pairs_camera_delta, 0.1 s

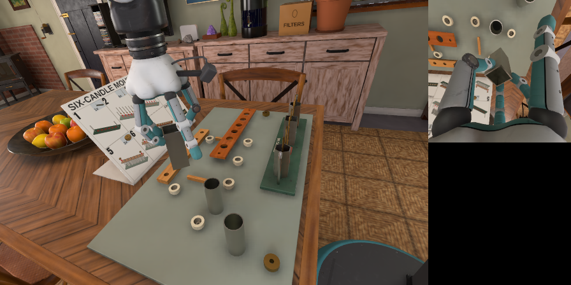R -87 -21 426, 12 82 56, -95 26 -19, 37, tips 0 -27 146, 95 -31 143, 16 22 146, -15 22 146, -94 -30 144. Base. Camera 455, -12 -82 -56

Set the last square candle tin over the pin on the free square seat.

position x=+40 y=-30 z=+10 rotation rx=+0.7 ry=+5.0 rz=+3.3 grip=-15 thumb thumb_x=+0 thumb_y=+9 thumb_z=-4 index index_x=+5 index_y=-2 index_z=-4 middle middle_x=-2 middle_y=-6 middle_z=-3 ring ring_x=+3 ring_y=-6 ring_z=-3 little little_x=+0 little_y=+0 little_z=+0 | base forward=+0 left=+0 turn_left=+0.0
